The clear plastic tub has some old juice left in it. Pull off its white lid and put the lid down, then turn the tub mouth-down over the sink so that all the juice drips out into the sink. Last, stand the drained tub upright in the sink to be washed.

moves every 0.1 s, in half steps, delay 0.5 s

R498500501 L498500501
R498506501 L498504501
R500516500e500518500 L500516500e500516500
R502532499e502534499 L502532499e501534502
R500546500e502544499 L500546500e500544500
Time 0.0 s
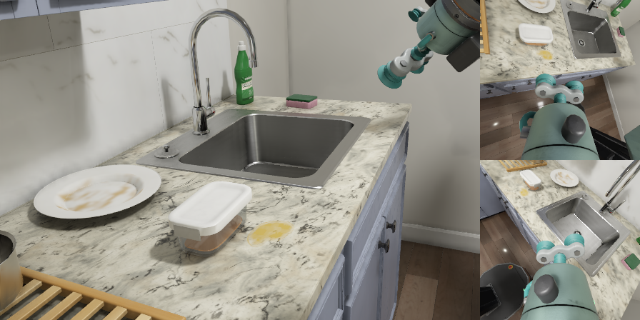C521 R605529538420555476450462578040e709493595 L547528392464568564575481563040e605446393

R500554500e499548503 L501554502e495546497
R500548500e499546503 L500548500e496544499
R500540500e500542500 L500542500e498542501
R500538500e500540500 L500540500e500540500
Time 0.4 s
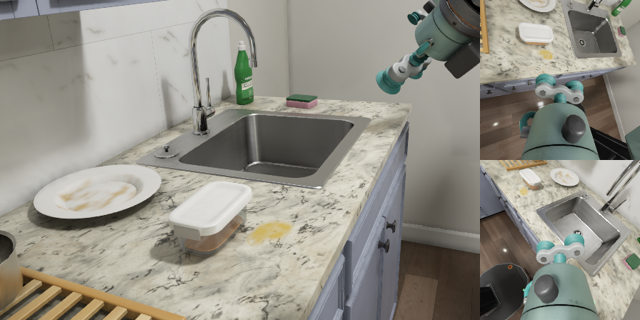C521 R605532538420555476450462578040e709494595 L547531392464568564575481563040e604447392

R500538500e500540500 L500538500e502540499
R500540500e502540499 L500538500e503540501
R500536500e502538499 L500536500e505540503
R500522500e501530497 L500524500e507532502
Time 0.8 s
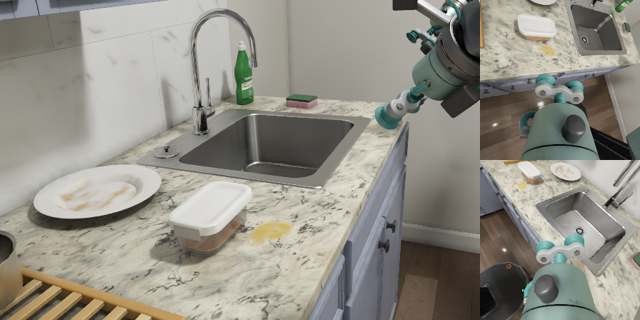C521 R605543538420555476450462578040e709504595 L547542392464568564575481563040e604457392

hold
hold
hold
hold
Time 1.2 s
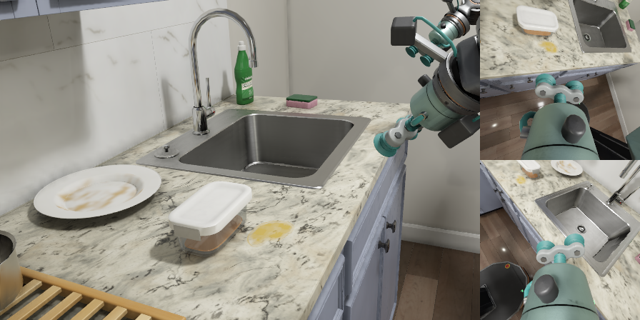C521 R605552538420555476450462578040e709513595 L547550392464568564575481563040e604466392

L500500500
L495502504498500501500
L480506517491498503500
L460512532482498504500
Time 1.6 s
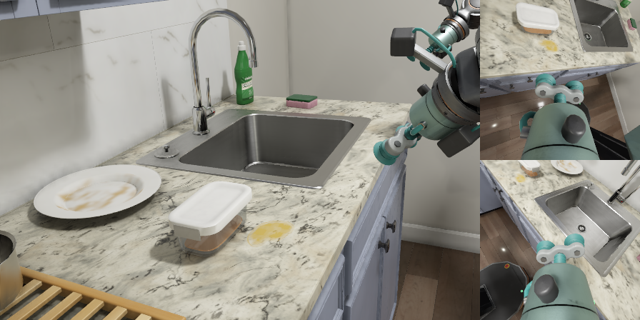C521 R605553538420555476450462578040e709517595 L547552392464568564575481563040e605470393

L443518544475498506500
L432524554469496508500
L425526559465494508500e476530618
L420528563464492506500e475540622
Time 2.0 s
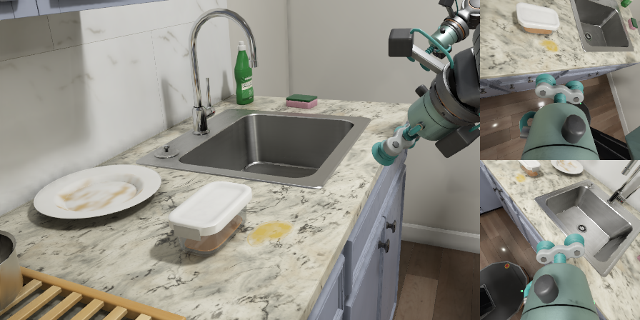C521 R605553538420555476450462578040e709517595 L546553393463568563575482563040e605470393

L418530565467492503500e478548611
L418532565470490497500
L420536563470488493500e482544565
L423538559473484490500e478532528
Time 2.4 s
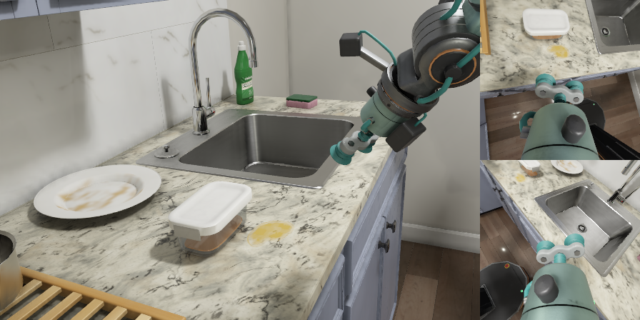C521 R605554538420555476450462578040e709517595 L533557403459578548575498567040e600472409

L426540556480480484500e466528499
L431540552484478478500e451534480
L437538546487476475500e442540466
L446536539492476475500e437544451
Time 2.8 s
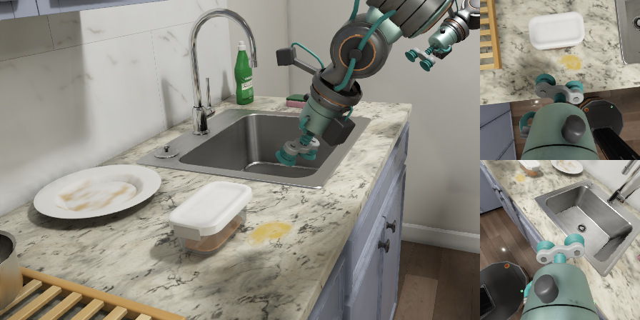C521 R605554538420555476450462578040e709517595 L515564417458587525571514569040e595482432

L454532534497476473500e438552447
L465528527500478475500e441560454
L471524520501480478500e450562470
L478520518501484483500
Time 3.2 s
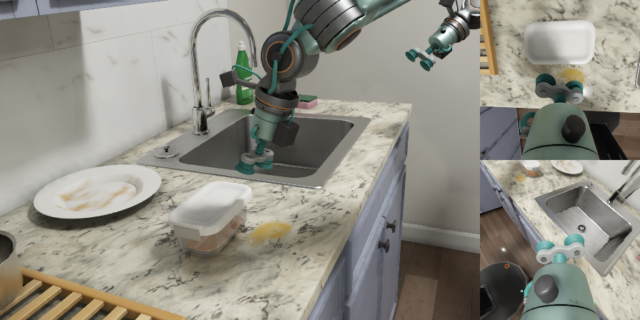C521 R605554538420555476450462578040e709517595 L500572429470595506563515576040e587489433

L484516514502488487500
L490510508501492491500
L496504501
hold
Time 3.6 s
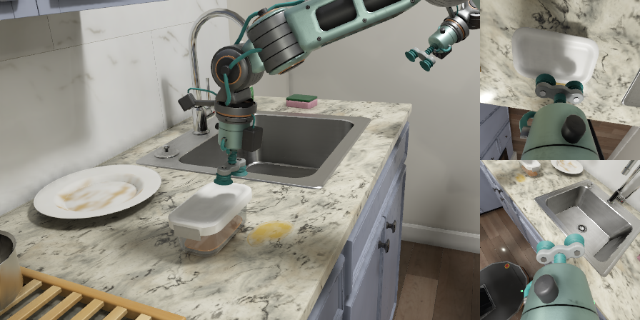C521 R605554538420555476450462578040e709517595 L490579436489599500551505586040e573501423

L501498502500500500500
hold
L500502500
hold
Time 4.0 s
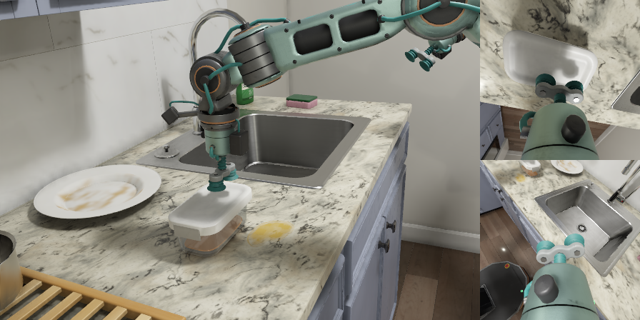C521 R605554538420555476450462578040e709517595 L487582438498600500544501590040e566512420

hold
L496512499501500502500
L491530499502500506500
L491534499
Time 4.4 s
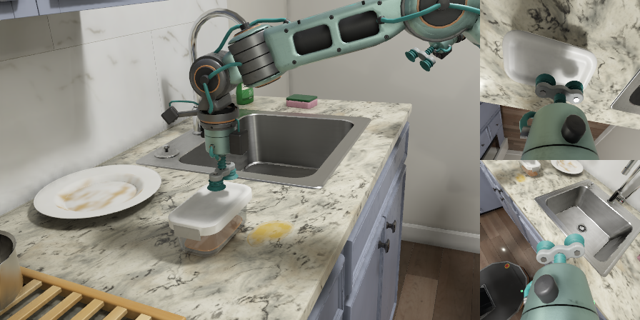C521 R605554538420555476450462578040e709517595 L487582439498600500544501590040e566513420

L497526497
L499518498
L502514499
hold
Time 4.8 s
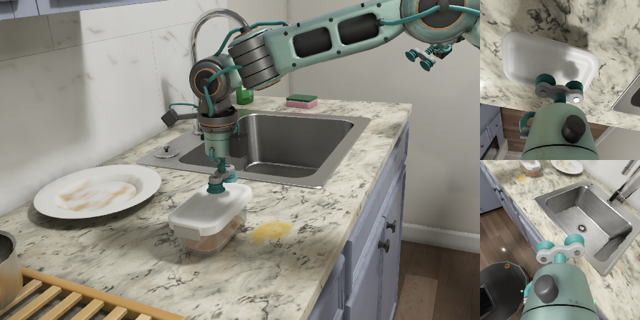C521 R605554538420555476450462578040e709517595 L487584439497600501544501590040e566513420

L500504500
hold
hold
hold
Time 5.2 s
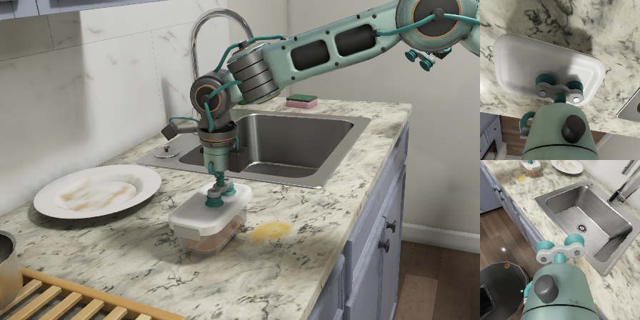C521 R605554538420555476450462578040e709517595 L486590438496600501544501590040e565516420

hold
L500504500499502503500
L500506500
L500506500500500500500
L500500500500500500500
hold
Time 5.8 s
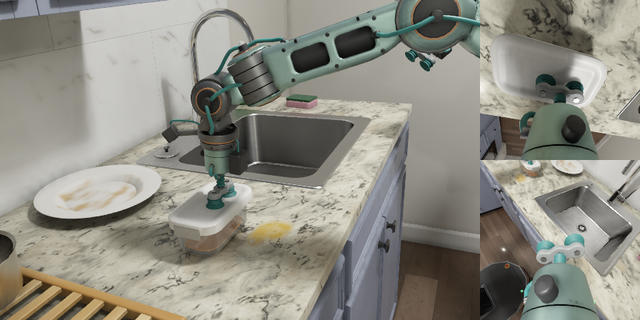C521 R605554538420555476450462578040e709517595 L486591438496600501544501590040e565516420

hold
hold
hold
hold
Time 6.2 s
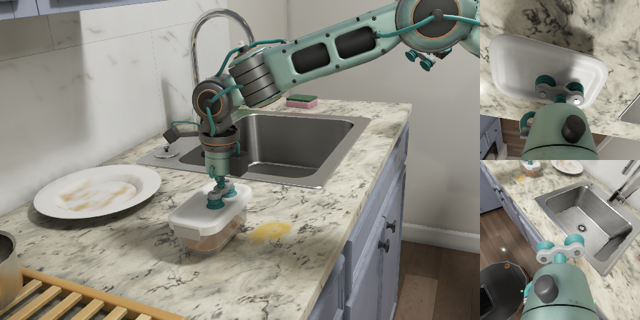C521 R605554538420555476450462578040e709517595 L486591438495600501545502589040e565516421

L500500500500500500460
hold
hold
hold
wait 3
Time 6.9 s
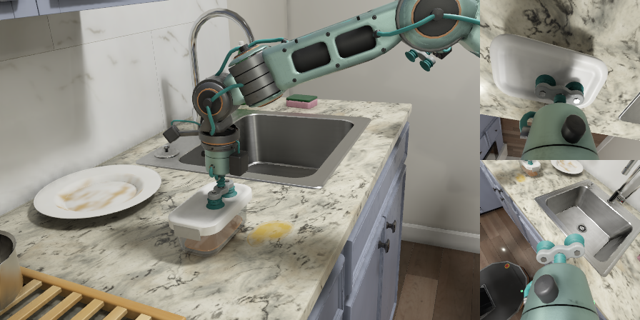C521 R605554538420555476450462578040e709517595 L486591438495600501545502589040e565516421

L500500500
hold
hold
L500498500
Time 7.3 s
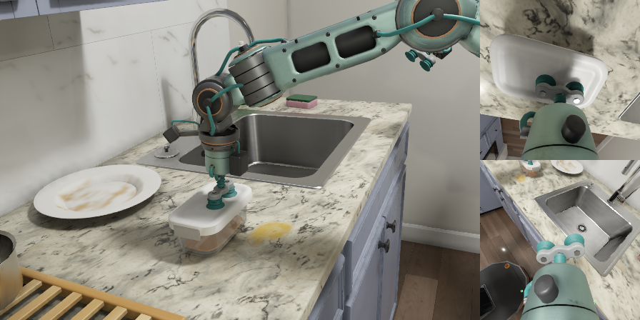C521 R605554538420555476450462578040e709517595 L486591438495600501545502589000e565516421

L500488500
L503476501
L513464502
L529458505
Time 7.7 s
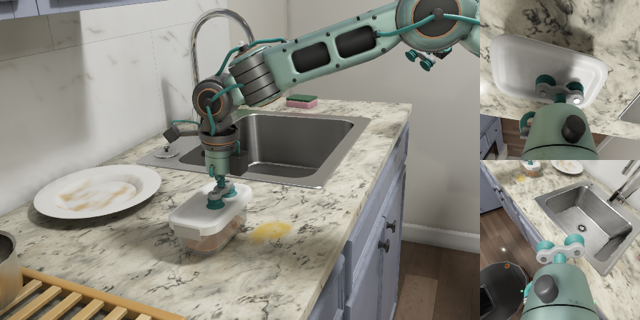C521 R605554538420555476450462578040e709517595 L486591438495600501545502589000e565516421

L554468510500498500500e534432493
L575482515e539428483
L583492516e539434479
L585498516e533444472
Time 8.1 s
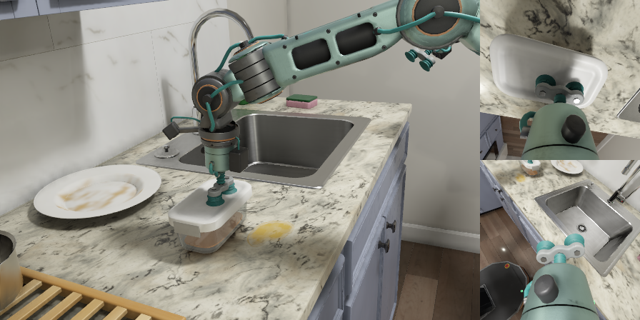C521 R605554538420555476450462578040e709517595 L486589439495600501545502589000e565515421

L585500516e530452471
L586500518
L584500518
L582500517
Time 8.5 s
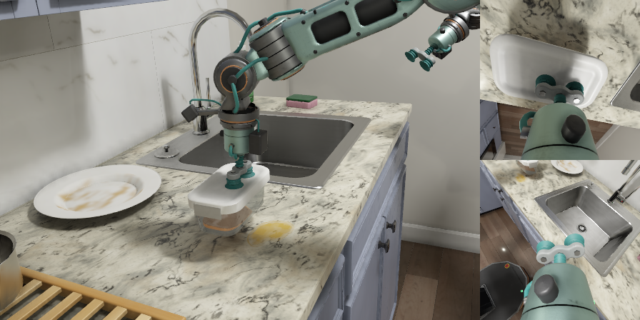C521 R605554538420555475450462578040e709517595 L497583441495600501544501590000e572501419

L568514515501500497500
L549528509
L525532504
L507530502
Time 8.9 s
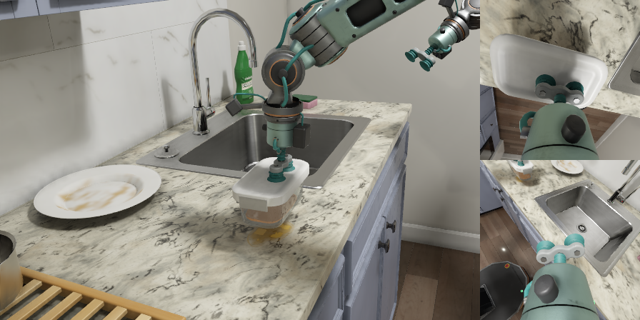C521 R605554538420555475450462578040e709517595 L516583444495600501544502590000e580490413

L501522502
L502514499
L500506500
hold
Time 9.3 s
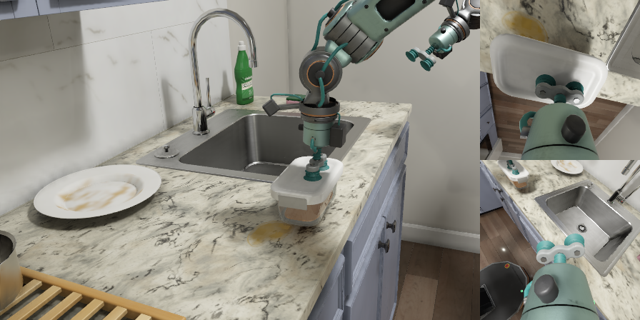C521 R605554538420555475450462578040e709517595 L531586447495600501544501590000e584485411

hold
hold
L500502500500500500530
hold
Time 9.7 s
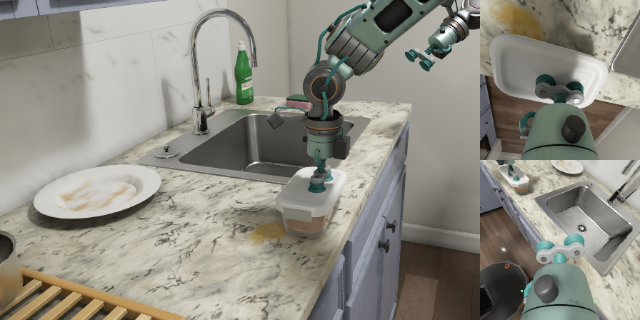C521 R605554538420555476450462578040e709517595 L532591448496600501544501590000e582487411

hold
hold
hold
hold
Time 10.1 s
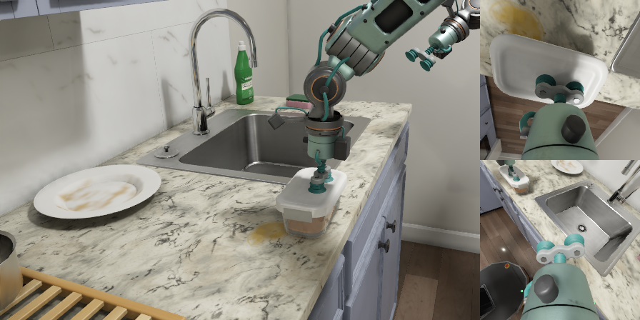C521 R605554538420555476450462578040e709517595 L532591448496600501544501590000e582487411

hold
hold
L499498498
L499494498
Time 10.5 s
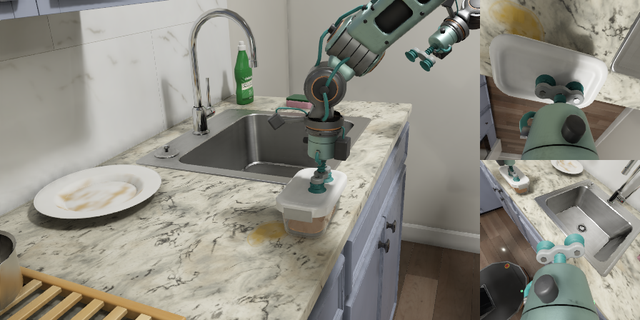C521 R605554538420555476450462578040e709517595 L532591448495600501544501590040e582487412

L500486500
L500476500
L497472497507504496500
L493474492517510488500
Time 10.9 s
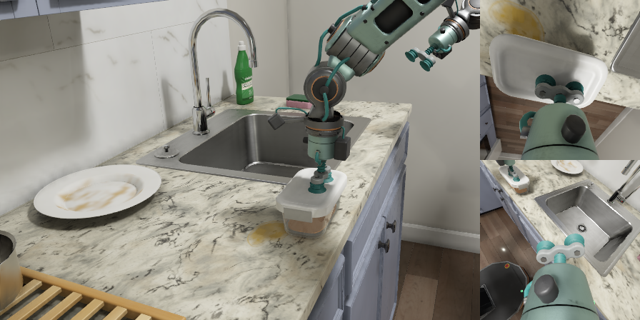C521 R605554538420555476450462578040e709517595 L532591448496600501544501590040e582487411

L487474487531516479500
L483470480543524471500
L482464477551528468500
L484462476556530466500
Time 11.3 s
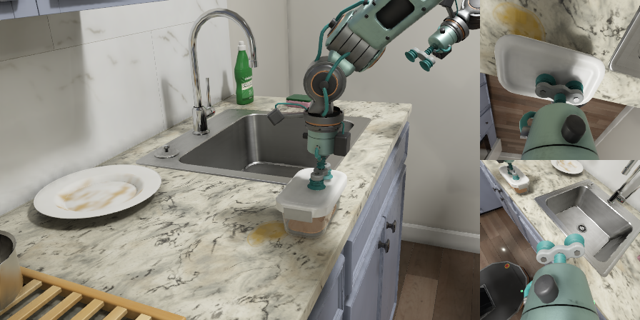C521 R605554538420555476450462578040e709517595 L531588448495600501544501590040e583486411

R499502503499502498500 L485462475561530467500
R496504506497504497500 L486464471564530470500
R492506509494506494500 L490466470567528473500
R491510511493508492500 L496468468568524477500
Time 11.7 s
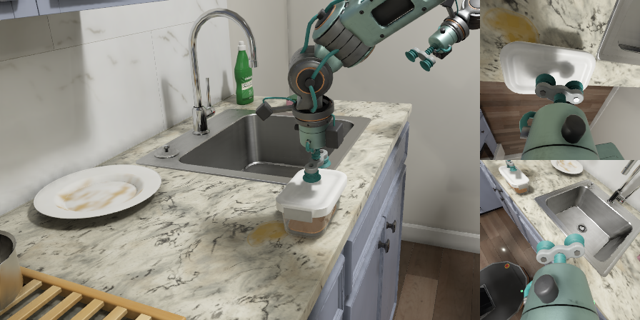C521 R605554538420555475450462578040e709517595 L529582445511597522553476581040e580489396

R490512514492508490500 L501472466570520483500
R490512514492510488500 L507478464570514487500
R491512516490510489500 L511484463567508492500
R489512516491510491500 L516488465563502498500
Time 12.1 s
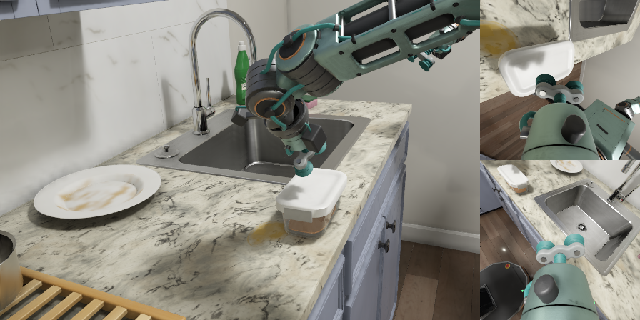C521 R605554539420555476451463579040e709517595 L526573440541574554558434548040e572505375

R488512515491510491500 L519494468558496502500
R489512516491512491500 L524500471552490506500
R491512516490512489500 L527508472548484511500
R490512514492510488500 L532514475545476515500
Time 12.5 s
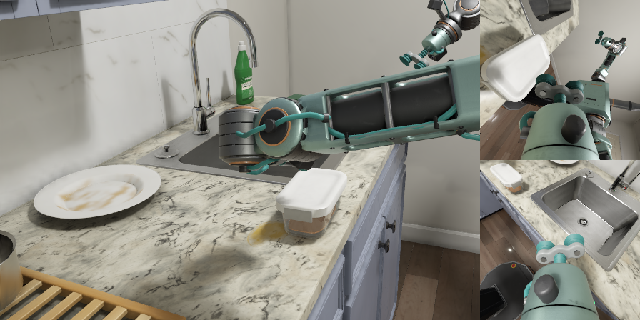C521 R603556542423560478454472584040e706516595 L526567433558535573552415499040e569531358

R490512514492510490500 L537522477542466520500
R489512516491510491500 L543530477538454525500e565518442
R491512516490510489500 L547536482530446528500
R489514516490512489500 L546542491522438528500
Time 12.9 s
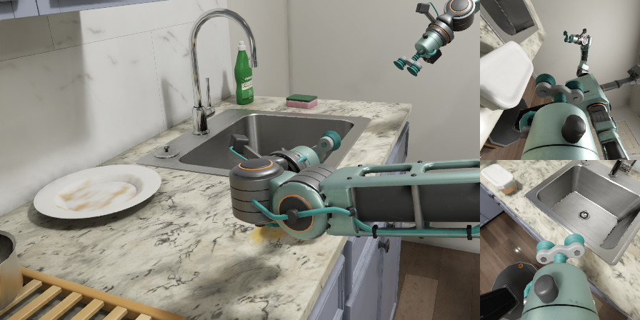C521 R600559545426564479459482589040e703515594 L530566426557502582554424465040e575553346

R488514515491512491500 L540548499513434527500
R488512515492510490500 L533552504503432527500
R489512516492510490500 L525552513495432523500
R490512514491512491500 L517550520488430521500
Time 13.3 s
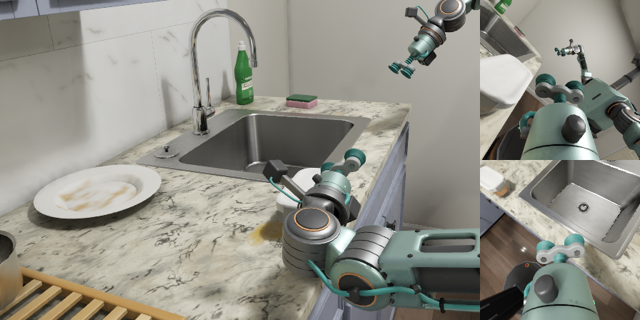C521 R597562548430568479465492593040e701514594 L537571420536483592574446461040e588562334

R488512515491512491500 L509546527483430518500
R488510515490510489500 L501542534479430513500
R488512515490510489500 L490538539478430509500
R490512514492512490500 L483536544477434508500e459600547
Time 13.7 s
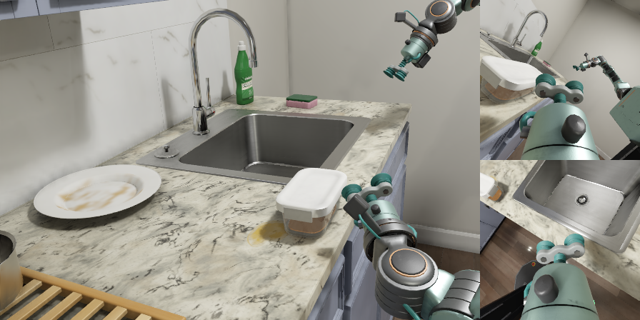C521 R595565552434572480472501596040e697513594 L546580419494476597594467498040e600555324

R490512514492512490500 L478530543478440505500
R492508513493510492500 L480522536482452502500
R492506509494508494500 L482512529488464502500e479594564
R496506506496506495500 L486508521492474503500
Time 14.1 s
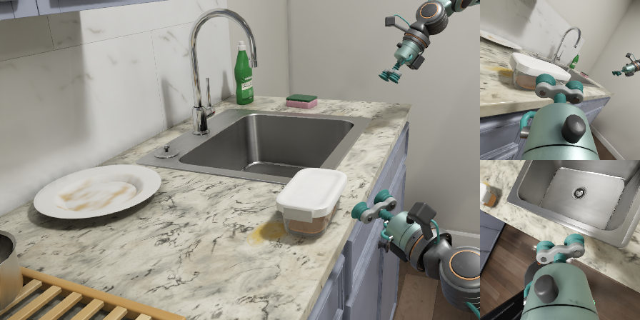C521 R592567555438576480480510598040e694513593 L548590425448482583585482550040e600558325

R497504503 L490506514494482502500
R499500503499500498500
hold
R502500499
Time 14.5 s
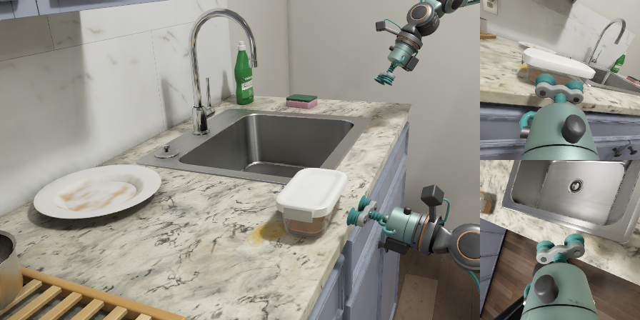C521 R590570558442579480490518598040e690512593 L544597433417490556556495583040e591580336

hold
L497500503500498500460
L492504509499498498500
L487506511499498498500e503514509
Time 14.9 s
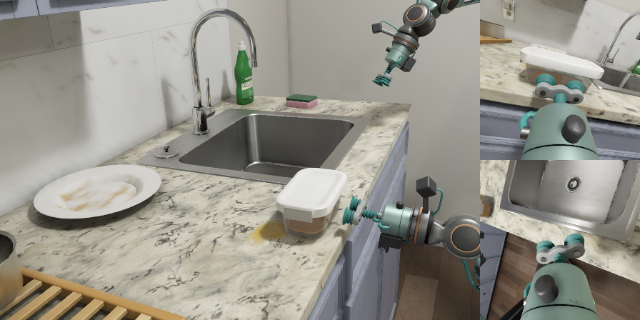C521 R589570559444580479493520598040e689512592 L542598437411492544544500590040e590591344

L482504510e504514507
L484500508e501506504
L487498506
L491500505
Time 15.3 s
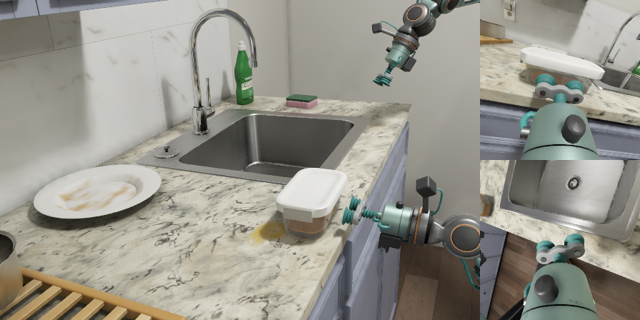C521 R589570559444580479493520598040e689512592 L542598437410492544544500590040e590591345

R500500500
hold
hold
L496500501
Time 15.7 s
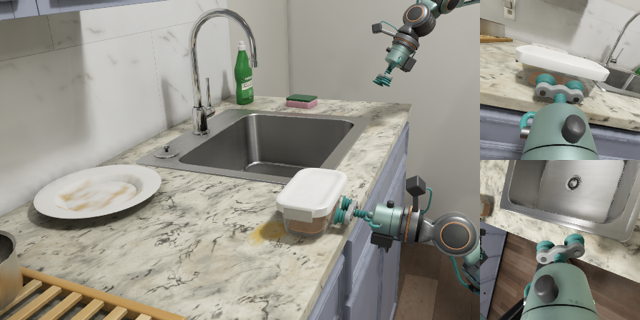C521 R589571559444580479493520598040e689512592 L538599439410493543543500590000e590593347

L492500503
hold
hold
hold
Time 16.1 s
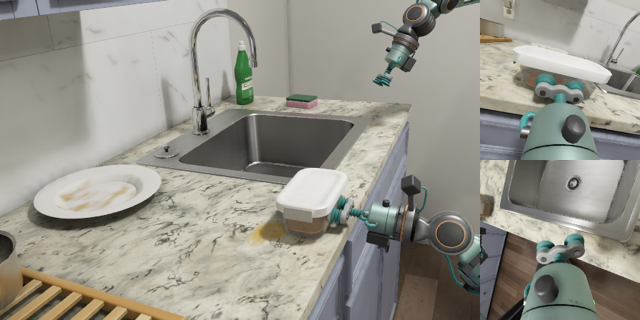C521 R589571559444580479493520598040e689512592 L537599440410493543543500590000e589593347

L500486500
L501470504
L507450515501502502500
L514442529
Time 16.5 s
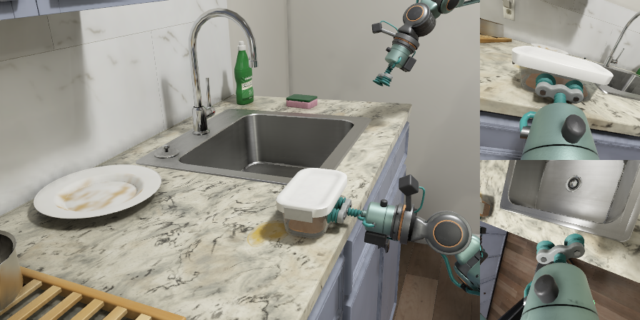C521 R589570559444580479493520598040e689512592 L536599440410492543543500590000e589593347

L525456557501504502500
L535480581500506500500e499576578
L541494592500506500500e517598596
R500502500 L543502591501506502500e533598601
